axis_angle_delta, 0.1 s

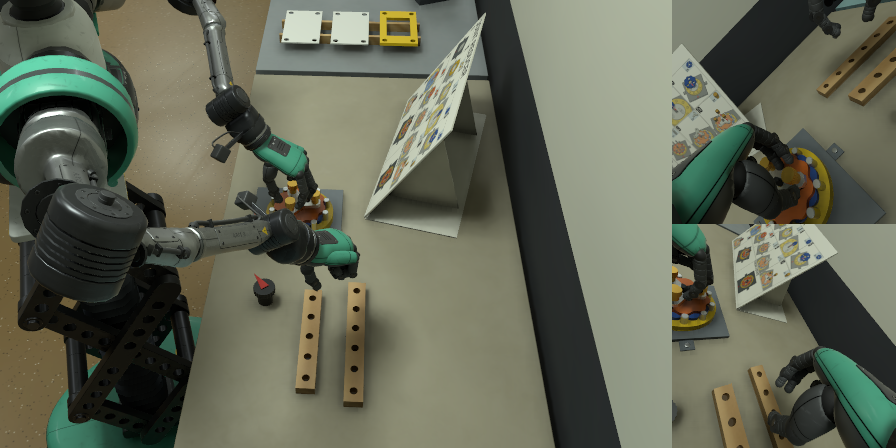R 359 -299 129, 3 1 -100, 94 35 3, 30, tips 15 24 124, 23 69 125, 6 70 125, -10 40 66, -22 39 60. L 355 -52 85, 2 -2 -100, -85 52 -3, 26, tips 15 -26 124, 24 -67 125, 6 -68 126, -9 -40 66, -21 -39 59. Base. Camera 141 -1041 1051, 21 67 -72, 95 -30 0

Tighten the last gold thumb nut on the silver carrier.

right position: 0.0 -0.1 0.0; rotation: 0.95 0.32 -0.08 0.1; gripper: 3.0; thumb: 0.0 0.0 0.0; index: 0.0 0.0 0.0; middle: 0.0 -0.1 0.0; ring: 0.0 0.0 0.0; little: 0.1 0.1 0.0
left position: 0.0 -0.1 0.1; rotation: 0.00 -0.02 1.00 28.5; gripper: 1.6; thumb: 0.0 -0.5 0.0; index: 0.0 0.5 0.0; middle: 0.0 0.6 0.0; ring: 0.0 0.0 -0.1; little: 0.0 0.0 0.0
base: 0.0 0.0 0.0
